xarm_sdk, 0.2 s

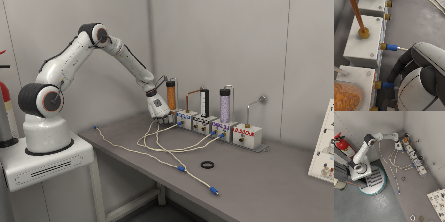R 757 165 32, 44 32 -84, -19 -88 -44, 0, tips 20 50 154, 27 78 155, 9 64 89, -14 62 79, -31 59 72. Base. Camera -185 -1019 549, 60 75 -29, 77 -64 -5
arm.set_servo_cartesian([756.8, 164.6, 31.7, -152.5, -18.9, -21.5])
arm.set_gripper_position(2)
arm.move_thumb(19.8, 49.6, 154.0)
arm.move_index(26.7, 78.0, 155.1)
arm.move_middle(9.3, 64.3, 89.1)
arm.move_ring(-14.4, 61.6, 79.3)
arm.move_little(-31.5, 59.2, 71.9)
base.move(0.0, 0.0, 0.0)

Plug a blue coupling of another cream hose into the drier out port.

arm.set_servo_cartesian([755.4, 164.3, 32.6, -151.9, -20.2, -18.2])
arm.set_gripper_position(0)
arm.move_thumb(27.6, 75.9, 139.5)
arm.move_index(31.2, 54.1, 140.0)
arm.move_middle(9.3, 64.3, 89.2)
arm.move_ring(-14.6, 61.8, 79.1)
arm.move_little(-30.8, 59.1, 72.0)
base.move(0.1, 0.0, 0.0)
